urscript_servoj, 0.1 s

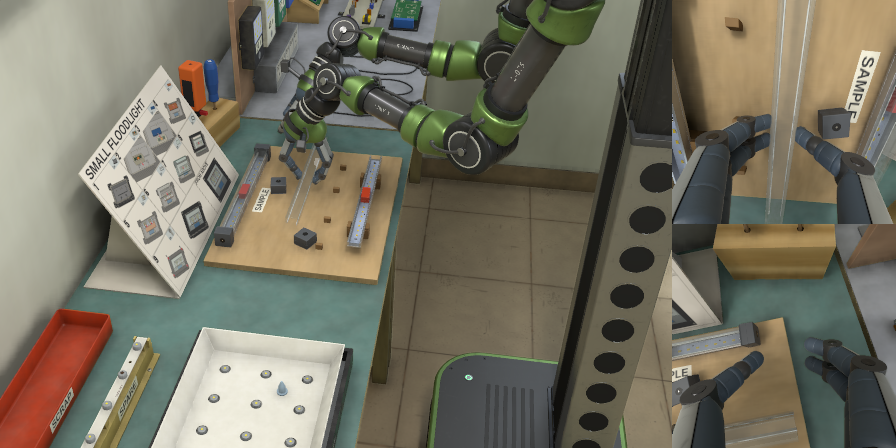R joints 6 6 91 -138 71 -106, 628 -210 92, 52 -6 -85, -12 -99 0, 44, tips 0 -31 145, 12 30 146, -12 30 146. L joints -34 16 79 -23 -63 -141, 550 -48 61, -2 0 -100, 100 0 -2, 20, tips 0 18 144, 12 -19 146, -12 -19 146. Torso joints 755. Base. Camera 226 1437 1062, 14 -79 -60, -99 -17 0
servoj([0.1057, 0.1100, 1.5855, -2.4004, 1.2366, -1.8492]) # right
rq_move(166) # right
set_thumb([0.000, -0.031, 0.145]) # right
set_index([0.012, 0.030, 0.146]) # right
set_middle([-0.012, 0.030, 0.146]) # right
servoj([-0.5890, 0.2717, 1.3815, -0.4055, -1.0918, -2.4687]) # left
rq_move(214) # left
set_thumb([0.000, 0.018, 0.144]) # left
set_index([0.012, -0.019, 0.146]) # left
set_middle([-0.012, -0.019, 0.146]) # left
set_torso([0.755])
set_base([0.000, 0.000, 0.0000])

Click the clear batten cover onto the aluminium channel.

servoj([0.1054, 0.1090, 1.5874, -2.4008, 1.2367, -1.8486]) # right
rq_move(165) # right
servoj([-0.5909, 0.1914, 1.5654, -0.4224, -1.1513, -2.5003]) # left
rq_move(243) # left
set_thumb([0.000, -0.011, 0.129]) # left
set_index([0.012, 0.005, 0.135]) # left
set_middle([-0.012, 0.005, 0.136]) # left
set_base([0.000, 0.000, 0.0001])
